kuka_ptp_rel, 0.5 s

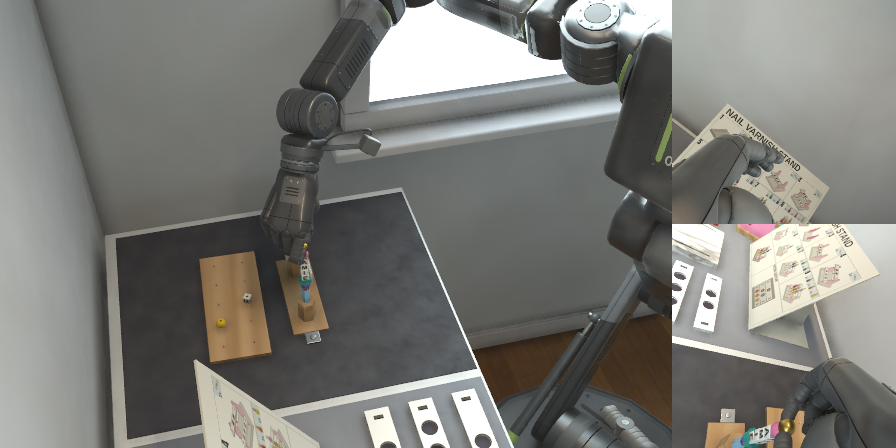R joints 68 90 -90 103 102 -35 -28, 389 -432 155, -1 0 -100, 85 52 -1, 1, tips 17 34 106, 18 57 108, 7 44 63, -10 41 57, -22 42 51. L joints 31 29 -11 105 83 -56 51, 510 105 387, -5 -98 -18, -100 5 1, 96, tips 15 12 123, 21 -106 124, 4 -106 125, -13 -107 122, -28 -104 102. Torso joints 354. Base. Camera 944 234 1088, -48 -51 -71, -73 69 0

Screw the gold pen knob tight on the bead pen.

R: PTP_REL {A1 -2.06, A2 1.25, A3 0.19, A4 11.45, A5 -47.24, A6 -4.28, A7 68.93}
R: GRIP(0.0)
R: SET_thumb({thumb_x -0.1, thumb_y -6.3, thumb_z 4.5})
R: SET_index({index_x -1.0, index_y 5.8, index_z 3.8})
R: SET_ring({ring_x 0.4, ring_y 1.7, ring_z -0.8})
R: SET_little({little_x -0.7, little_y 0.8, little_z -1.6})
